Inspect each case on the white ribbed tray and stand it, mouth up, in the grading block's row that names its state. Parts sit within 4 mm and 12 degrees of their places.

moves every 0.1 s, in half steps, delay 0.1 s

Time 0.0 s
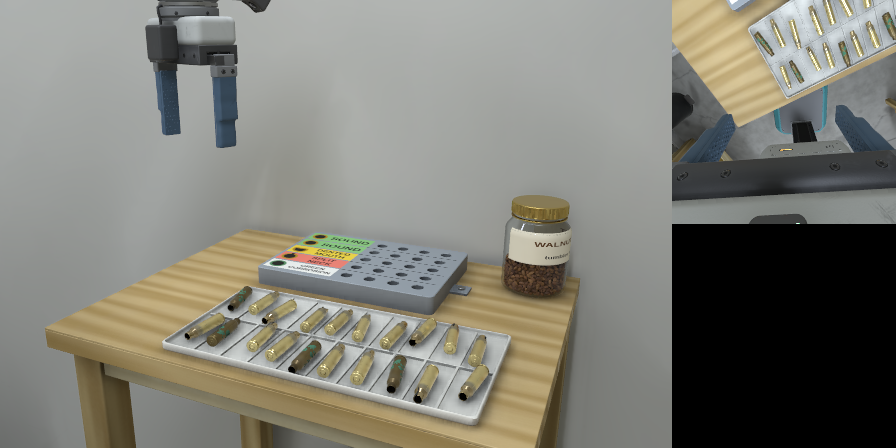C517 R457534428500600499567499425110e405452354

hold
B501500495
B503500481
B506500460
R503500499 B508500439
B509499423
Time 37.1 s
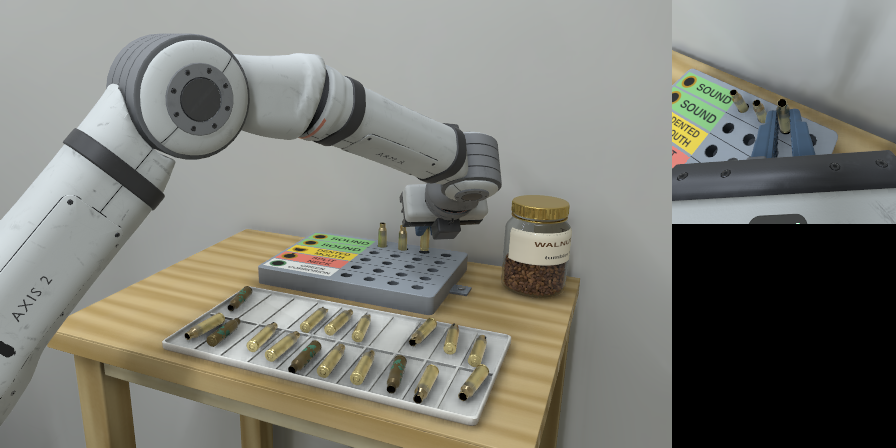C517 R531578483491558581599500511012e462517385

hold
hold
hold
R498504500
R500508500
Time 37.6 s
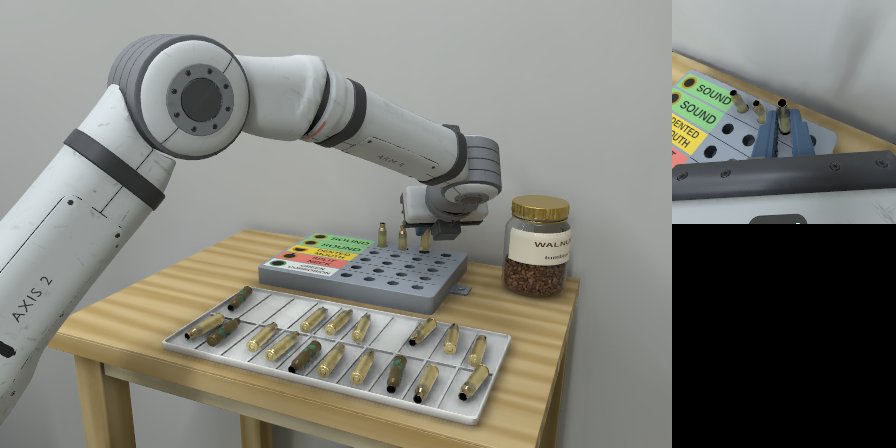C517 R531578483491558581599500511012e462517385

R500510500
R500510498
R499510498
R498512500
R500512500
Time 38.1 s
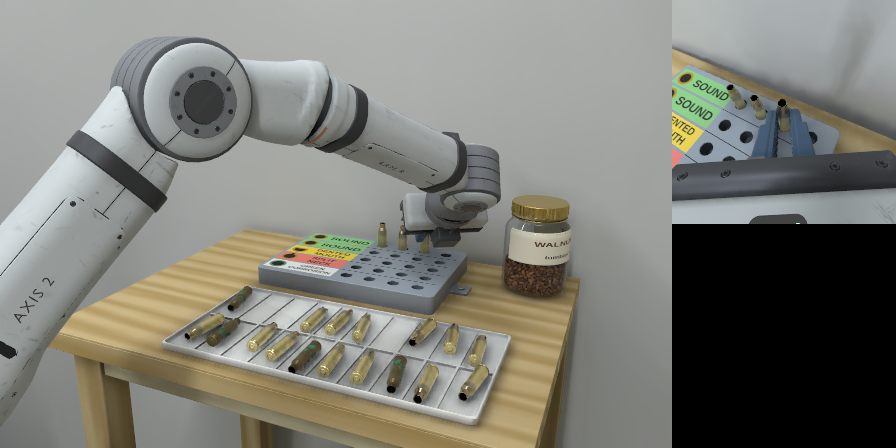C517 R531581482491558581599500511012e463517385

R500510500
R500510500
R500510500
R500508500
R500506500500500500510
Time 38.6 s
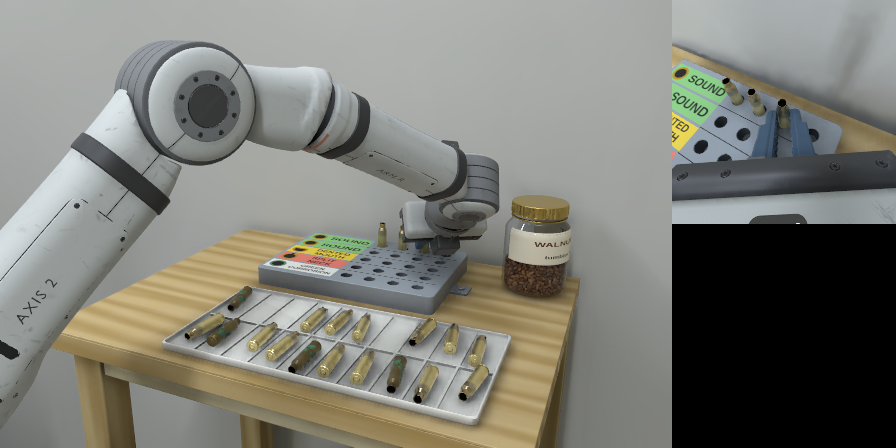C517 R531584483491558581599500511012e463518386

R498502500500500500507
hold
R500500500
hold
hold
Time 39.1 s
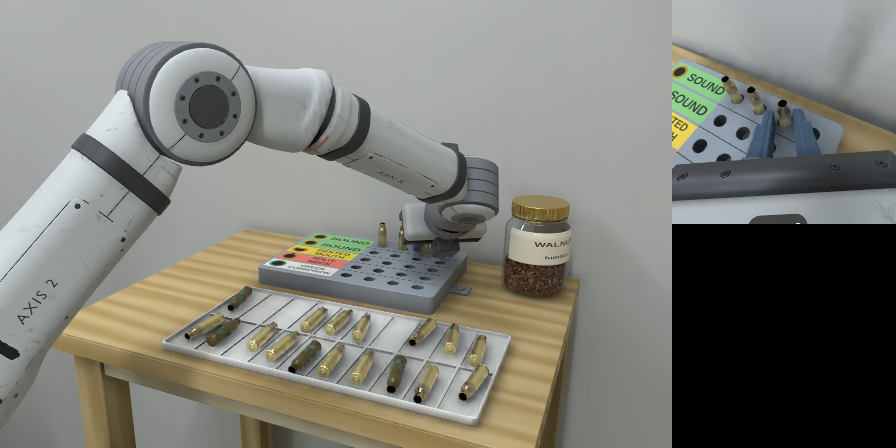C517 R531585483491558581599500511019e464518386

hold
R500492490498502500500
R501484478496506501500
R500476459491512502500
R496474446487518503500
R494474429485522503500
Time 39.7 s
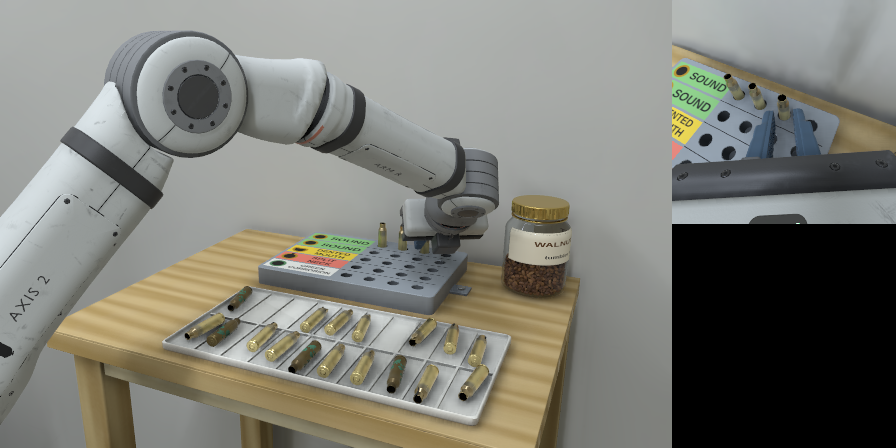C517 R531582478494560580600501506019e461515383

R492474414485522503500
R488480403485522505500
R485486400485522505500
R480494401483522504500
R481498399483522502500
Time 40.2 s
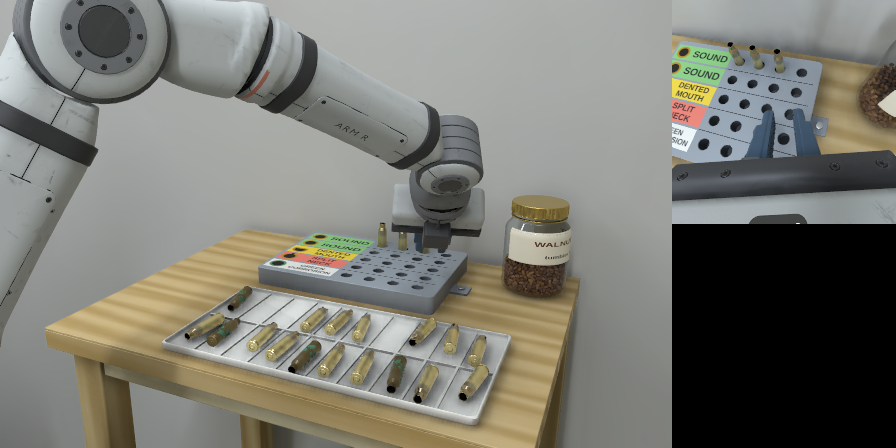C517 R529577456507570571599504486019e449503371

R481504399483522502500
R480510401485522505500
R480518409485522505500
R482524420483522504500
R484528437483522502500
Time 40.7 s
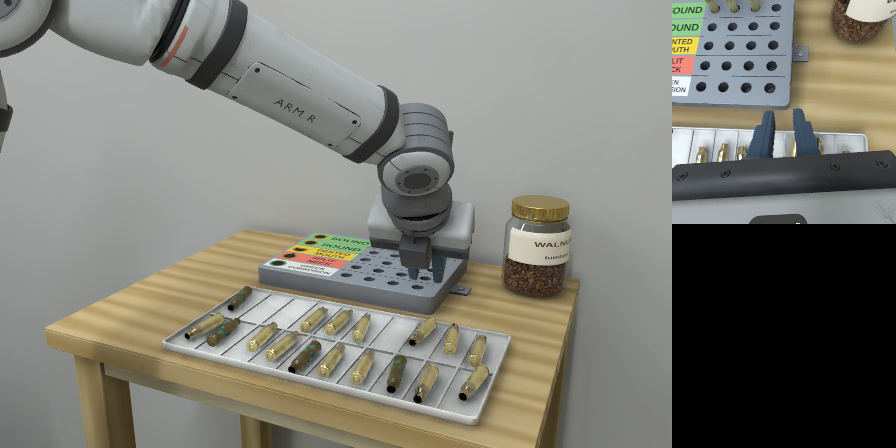C517 R524578431518579559594503467019e435496361

R488530454485522503500
R494528474487520503500
R497524487487516503500
R499514496
hold
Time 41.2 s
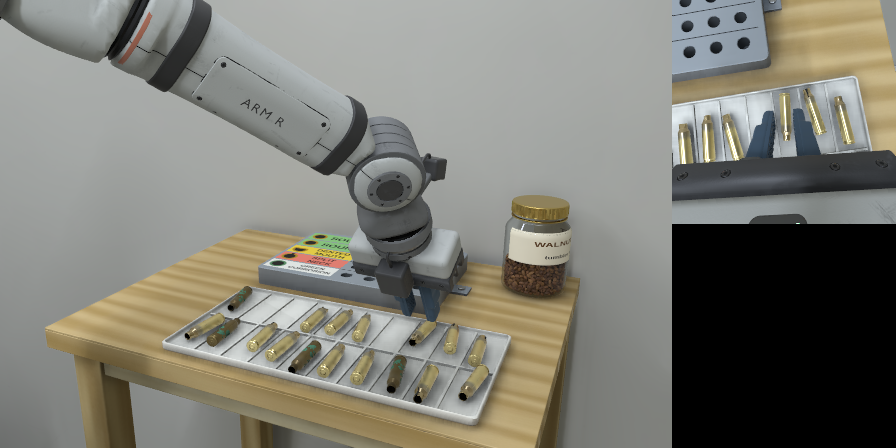C517 R521585420525586544587500450019e430494358

hold
R500508500
R500516500
R500520500
R500518500
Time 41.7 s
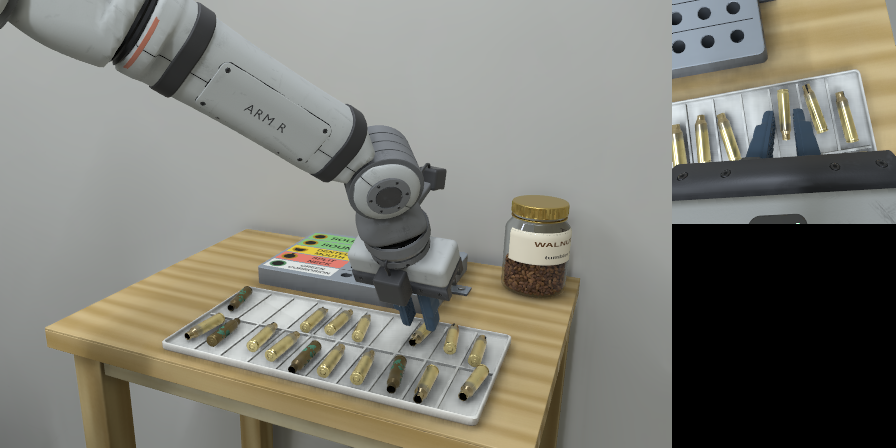C517 R521588420525587543586500449019e431494359

R500514500
R500510500
hold
hold
R500500500500500500490
hold
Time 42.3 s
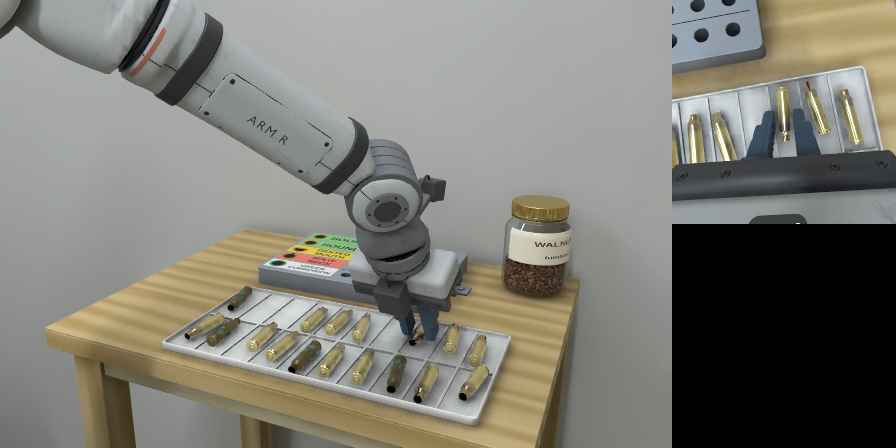C517 R521591420525587543586500449019e433495360

hold
hold
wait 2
R500490500501504506500
R502482500502510511500
R501476504502518519500
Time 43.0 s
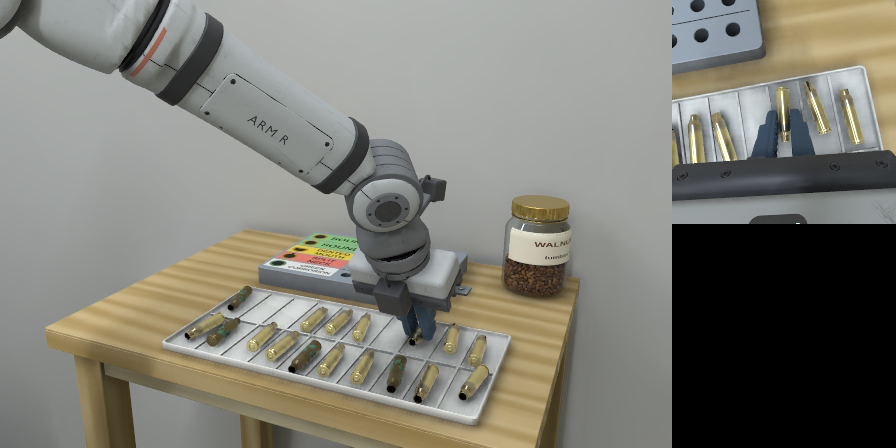C517 R521590420525587543586501449012e433495360

R502476509502524525500
R505474514504526528500
R508472518506526528500
R509472525505526530500
R510476529503528530500
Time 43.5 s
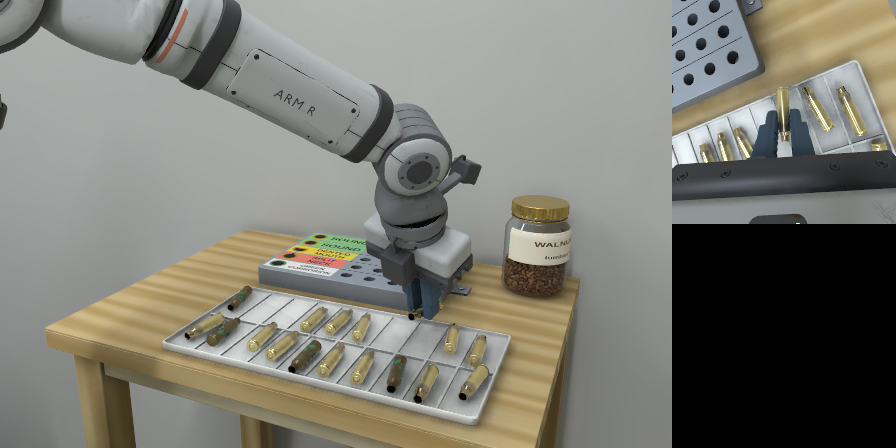C517 R522584423514590541572519433012e436496361

R511478531503528530500
R511480533505528530500
R513484534506526528500
R514486536506526528500
R512488536504526528500
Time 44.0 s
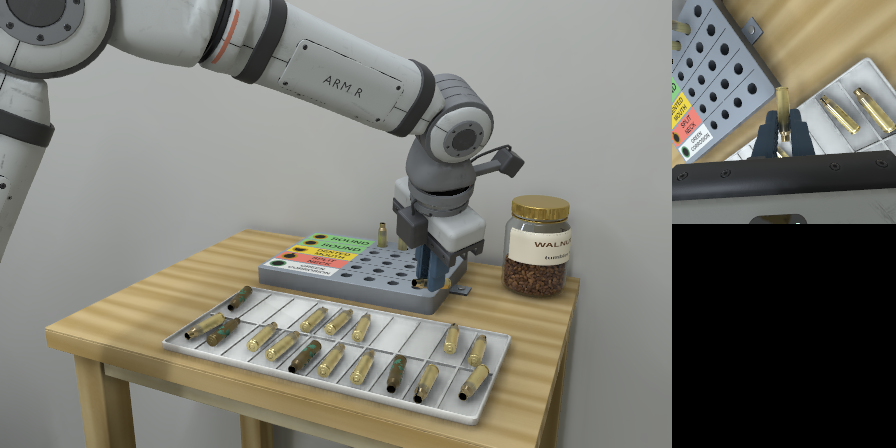C517 R525578431501591542546537419012e444500366

R512490536503528530500
R512490536505528530500
R514492536506528528500
R514492536506526528500
R512494538505526530500
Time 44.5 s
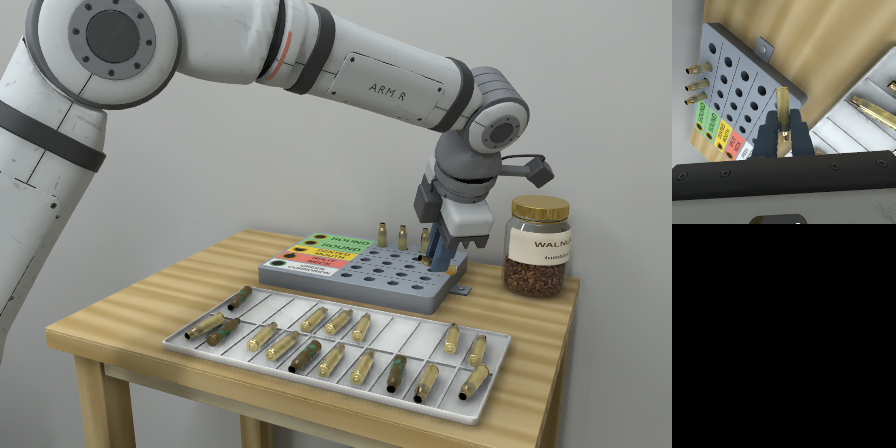C517 R528576440489588547513548413012e454506371

R512494538505526530500
R512496538504528528500
R512496538504528528500
R512498538506528528500
R514498538506526528500
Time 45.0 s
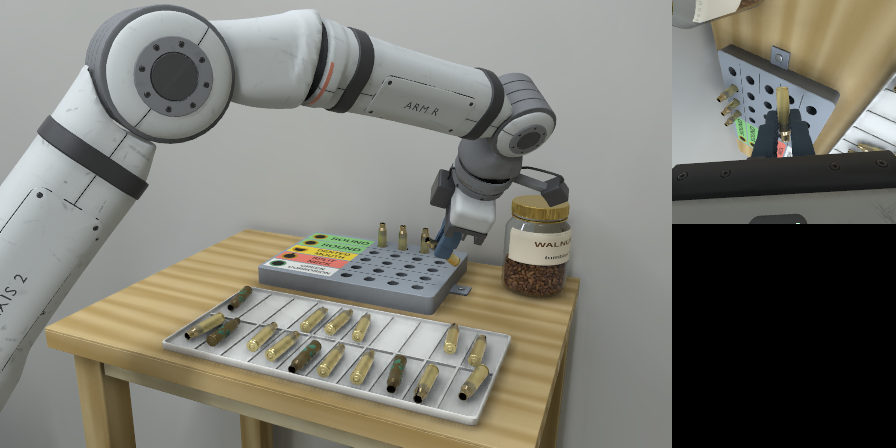C517 R532574450479582554480550416012e462513376

R512498538505526530500
R512498538505526530500
R512500538506528528500
R510502537504528528500
R509502539504528528500
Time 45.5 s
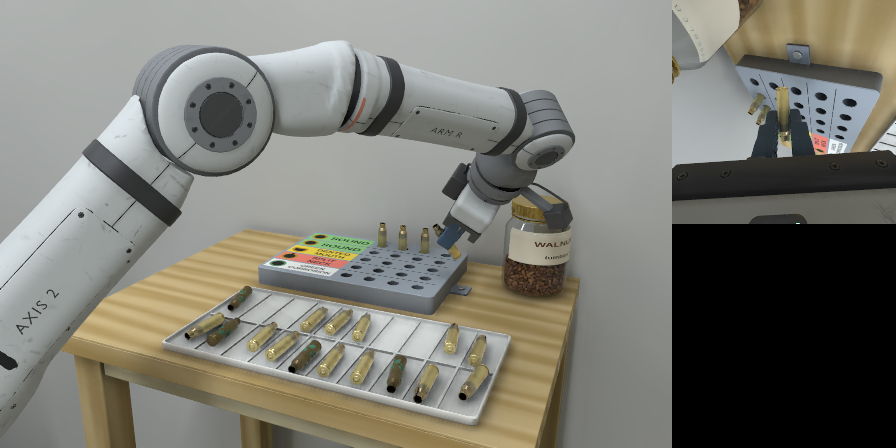C517 R535574460473573563448544427012e469520380

R511504540505526530500
R510504537505526530500
R510506537506528528500
R508504537504528528500
R506508534504528528500
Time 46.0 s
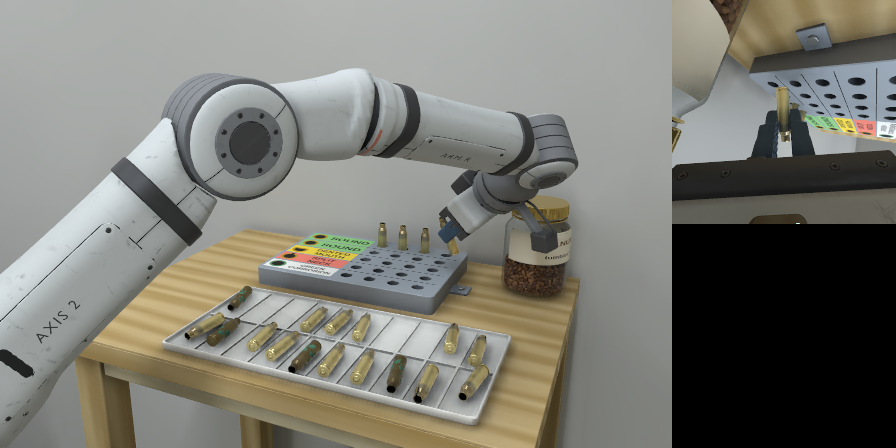C517 R538575470472564572422529444012e473525384

R507510532505528530500
R502508527505528530500
R501506521506526528500
R501504515505524524500
R500504508503520521500
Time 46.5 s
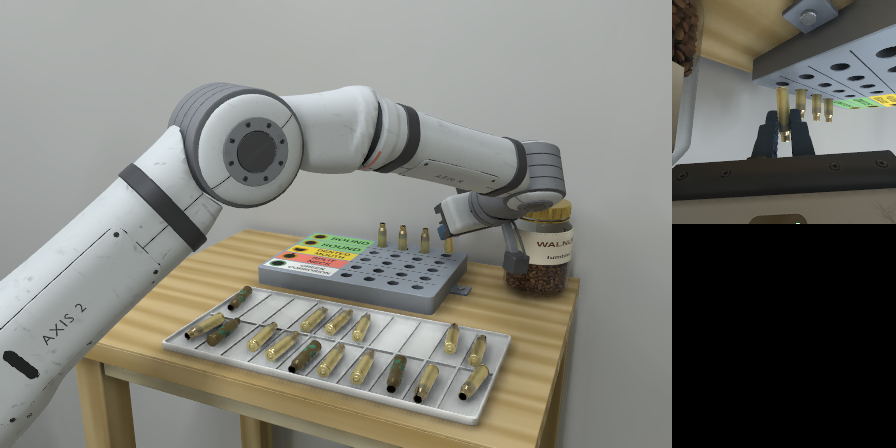C517 R539578477476554581406509466012e473527385

R499502504501512513500
R500500502
hold
R500500500
hold
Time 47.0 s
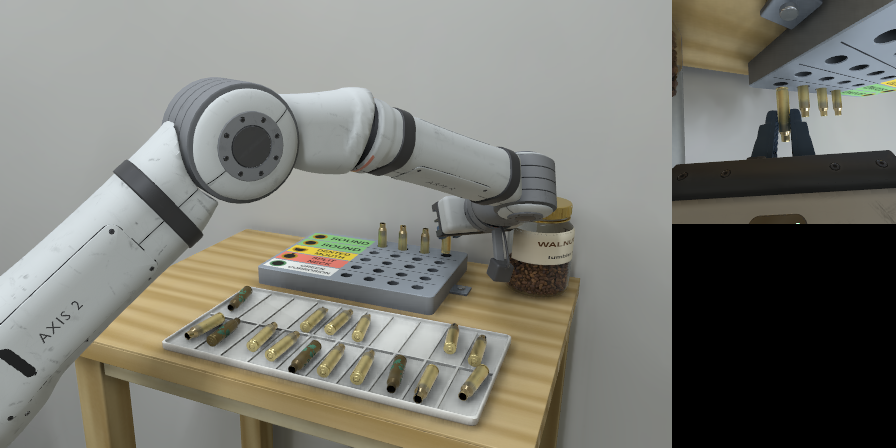C517 R539578479479551584403500475012e473526385

R500504500
R500508500
R500512500
R498510500
R498510500
R500510500
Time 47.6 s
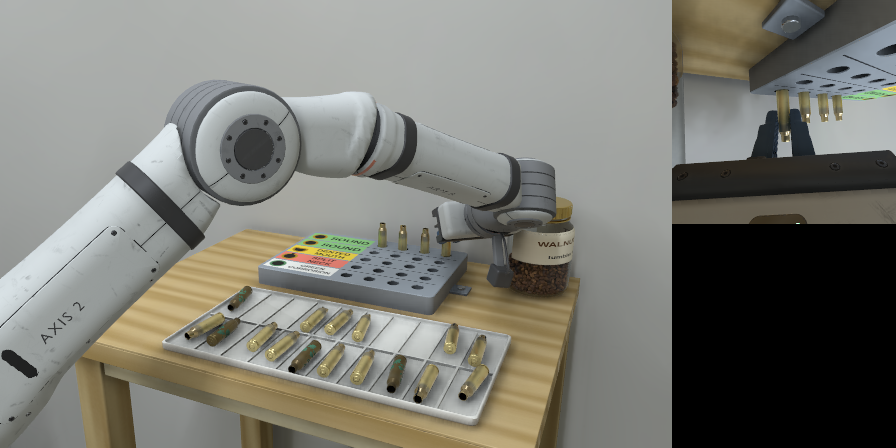C517 R539580479479551584403500475012e473527385

R500512500
R500512500
R500510498
R500510498
R500508500
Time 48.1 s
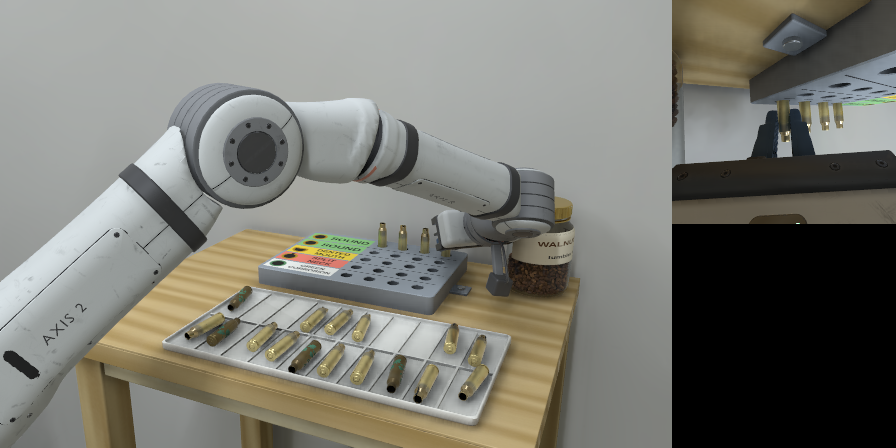C517 R539583479479551584403500475012e474527386

R498506500500500500507
hold
hold
hold
R500500500
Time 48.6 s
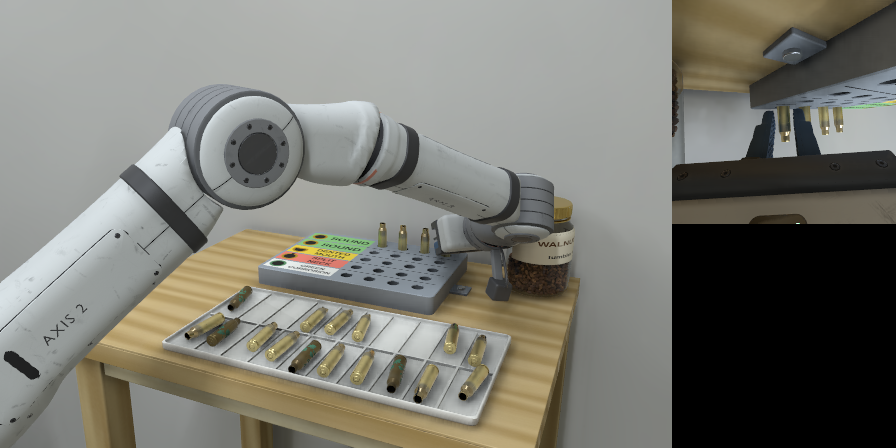C517 R539585479479551584403500475019e474528386

hold
hold
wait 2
R501494494498496500500
R501490486497490497500
R500484475496478493500
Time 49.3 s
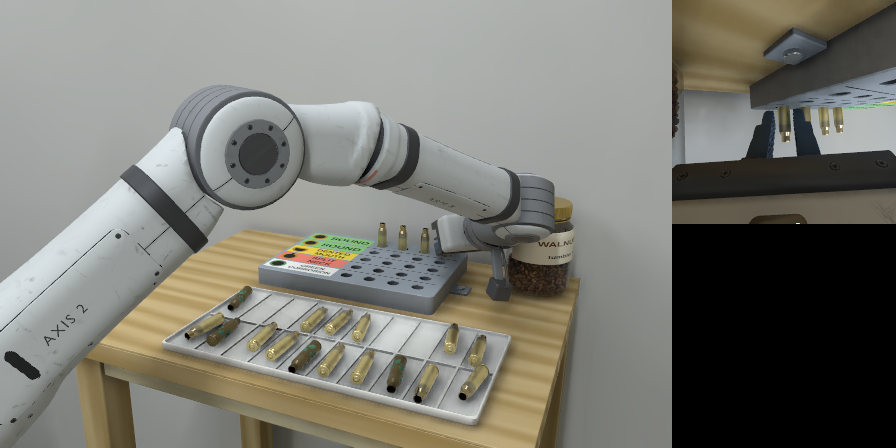C517 R539584478478551583403500474019e474528386

R497482469492468490500
R493478461491462487500
R486478456491462487500
R477478451491462487500
R473482450491462487500
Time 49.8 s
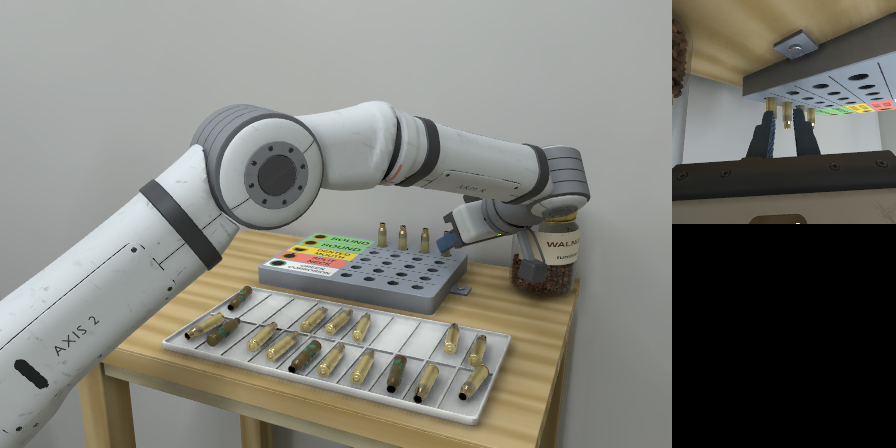C517 R538580470462559572414505450019e478532385

R468486451491462487500
R466488453493462488500
R464488454493460486500
R463490456493460486500
R461494456495462488500
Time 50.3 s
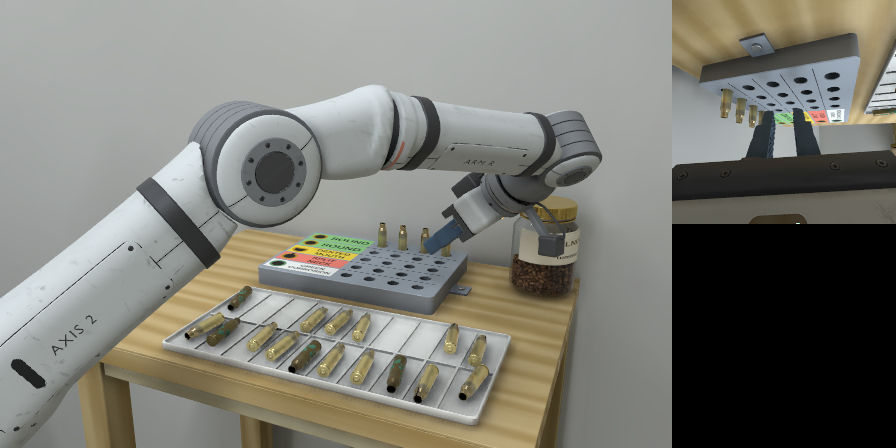C517 R530576457449568552436510424019e477531384

R459496455495462488500
R459496457495460488500
R458496459495460488500
R458498459496460489500
R456500459498460489500
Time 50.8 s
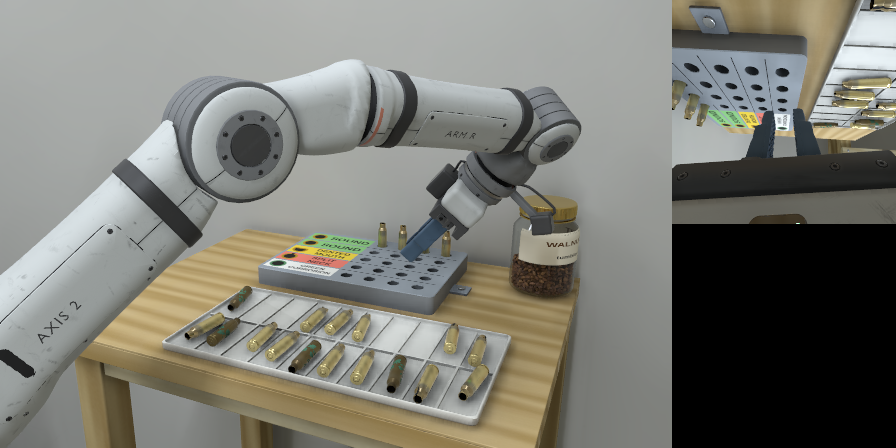C517 R519575447442576529467511406019e472525384

R456500459498460489500
R458502459498462491500
R456502461498460491500
R455504463497460493500
R455504463497460493500
